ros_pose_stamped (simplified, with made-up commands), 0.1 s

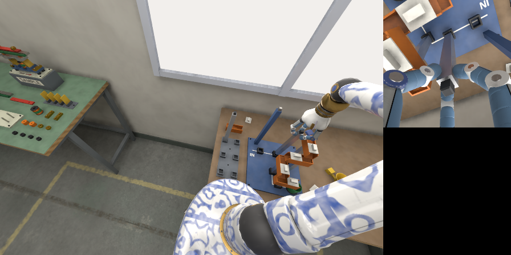R 474 -211 240, 0 0 -100, 84 53 0, 19, tips 0 -17 146, 14 9 146, -16 10 147. Base. Camera 10 168 814, 55 13 -82, 24 -97 0
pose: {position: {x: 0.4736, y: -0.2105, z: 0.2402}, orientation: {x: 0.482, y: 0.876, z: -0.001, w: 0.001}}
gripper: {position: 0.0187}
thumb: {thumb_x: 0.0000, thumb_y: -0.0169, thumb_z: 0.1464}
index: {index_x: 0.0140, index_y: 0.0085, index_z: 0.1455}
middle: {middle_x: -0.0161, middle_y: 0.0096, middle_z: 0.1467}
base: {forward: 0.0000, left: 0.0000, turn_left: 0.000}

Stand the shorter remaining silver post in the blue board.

pose: {position: {x: 0.4736, y: -0.2106, z: 0.2359}, orientation: {x: 0.483, y: 0.876, z: -0.001, w: 0.002}}
gripper: {position: 0.0040}
thumb: {thumb_x: 0.0000, thumb_y: -0.0082, thumb_z: 0.1426}
index: {index_x: 0.0064, index_y: 0.0052, index_z: 0.1417}
middle: {middle_x: -0.0047, middle_y: -0.0001, middle_z: 0.1406}
base: {forward: 0.0000, left: 0.0002, turn_left: 0.000}
